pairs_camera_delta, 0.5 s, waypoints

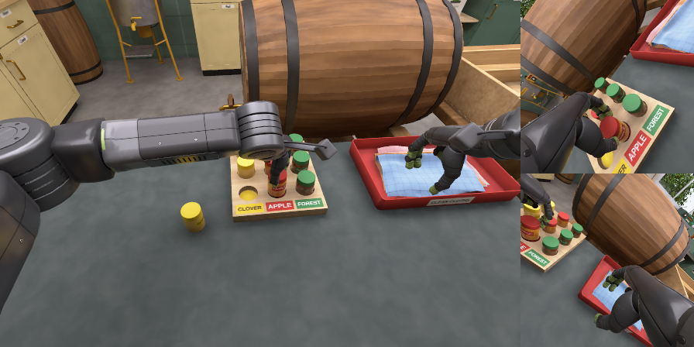R 316 2 493, 0 69 73, -14 -72 68, 52, tips 14 13 124, 24 79 125, 7 80 125, -10 41 66, -22 40 59. L 41 1 585, 0 68 73, -29 70 -66, 36, tips 15 -20 124, 23 -71 126, 6 -71 126, -10 -43 56, -22 -42 51. Base. Head -3 42. Camera 513, 0 -68 -73

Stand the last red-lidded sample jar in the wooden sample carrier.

R: position x=+0 y=+0 z=+0 grip=+1 thumb thumb_x=+0 thumb_y=-1 thumb_z=+0 index index_x=+0 index_y=+0 index_z=+0 middle middle_x=+0 middle_y=+0 middle_z=+0 ring ring_x=+0 ring_y=+0 ring_z=+0 little little_x=+0 little_y=+0 little_z=-1 | L: position x=+0 y=+6 z=+6 grip=-15 thumb thumb_x=+2 thumb_y=-22 thumb_z=-5 index index_x=-1 index_y=+11 index_z=-2 middle middle_x=+0 middle_y=+11 middle_z=-3 ring ring_x=+0 ring_y=+0 ring_z=+0 little little_x=+0 little_y=+0 little_z=+0 | base forward=+0 left=+0 turn_left=+0.0
